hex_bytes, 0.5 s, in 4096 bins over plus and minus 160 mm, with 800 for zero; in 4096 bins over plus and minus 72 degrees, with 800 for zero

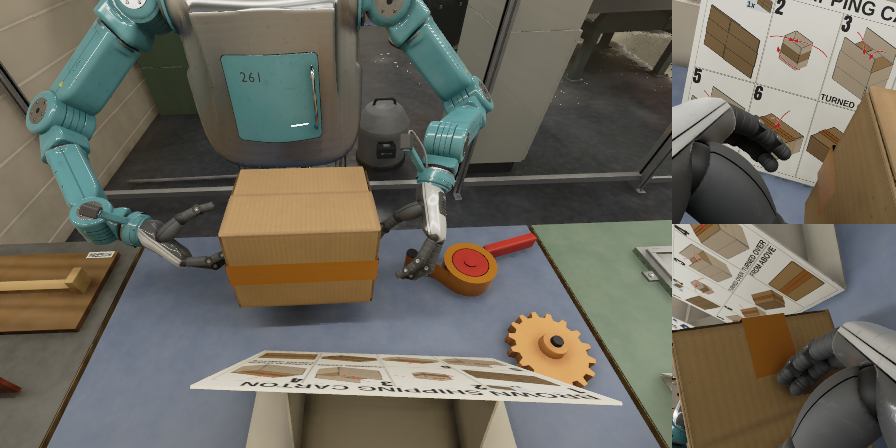R -222 427 412, 91 -28 30, 41 70 -59, 67, tips 15 6 125, 21 88 125, 4 89 125. L 86 455 373, -72 65 -24, -44 -16 88, 68, tips 14 -5 124, 21 -88 125, 4 -88 125. Base. Camera 616, -2 71 70, 100 2 0

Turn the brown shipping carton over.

88A8377E6816940AED4048008008008008008008008008007BF8488028088007FB34F80E7FC7F6800800800800800800800800800
